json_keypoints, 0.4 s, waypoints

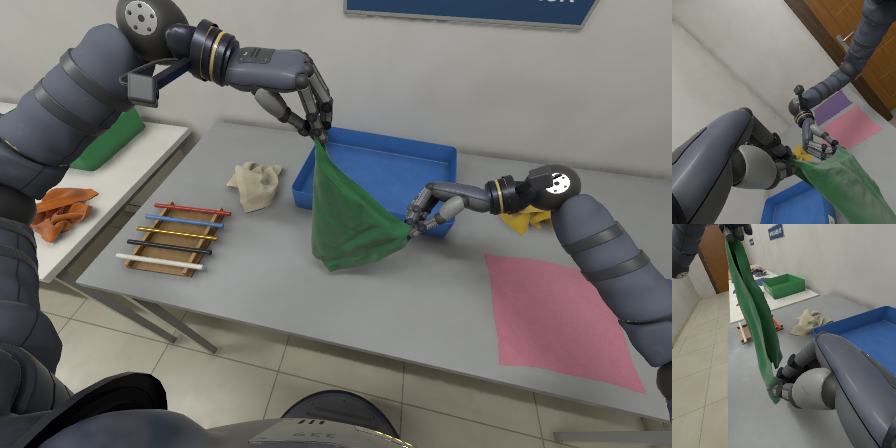R 446 -74 238, -52 56 -64, 65 75 13, 0, tips 15 43 125, 21 52 126, 4 49 126, -13 47 122, -28 49 109. L 461 99 412, 11 -49 -87, 1 87 -49, 0, tips 14 -41 125, 21 -51 126, 4 -48 126, -13 -47 122, -27 -49 110. Base. Head 10 52. Camera 124 13 642, 60 11 -79, 17 -98 0
{"right": {"points": [508.6, -142.0, 314.8, 439.4, -81.9, 236.6, 452.3, -66.9, 239.3], "thumb": [14.5, 42.6, 125.3], "index": [20.6, 52.0, 125.9], "middle": [3.7, 49.0, 126.1], "ring": [-12.6, 47.3, 121.9], "little": [-27.9, 49.2, 109.4]}, "left": {"points": [448.5, 157.5, 515.9, 461.3, 107.7, 407.0, 461.1, 90.3, 416.8], "thumb": [13.7, -40.8, 124.9], "index": [20.7, -50.9, 125.7], "middle": [4.3, -47.6, 125.5], "ring": [-12.6, -46.6, 121.8], "little": [-27.2, -48.7, 109.5]}, "base": [0.0, 0.0, 0.000], "head": [0.175, 0.909]}

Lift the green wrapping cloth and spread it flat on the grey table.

{"right": {"points": [484.5, -171.3, 366.9, 454.9, -113.5, 265.5, 470.7, -101.9, 269.5], "thumb": [17.0, 64.2, 116.8], "index": [19.6, 38.0, 120.0], "middle": [4.6, 42.0, 122.6], "little": [-27.8, 49.1, 109.4]}, "left": {"points": [446.9, 153.8, 487.6, 472.7, 117.9, 375.5, 480.3, 101.6, 384.3], "thumb": [17.0, -60.6, 117.1], "index": [19.4, -38.3, 121.0], "middle": [4.8, -43.6, 122.7], "ring": [-12.6, -47.2, 121.8], "little": [-27.1, -49.3, 109.5]}, "base": [0.1, 0.0, 0.000], "head": [0.177, 0.909]}
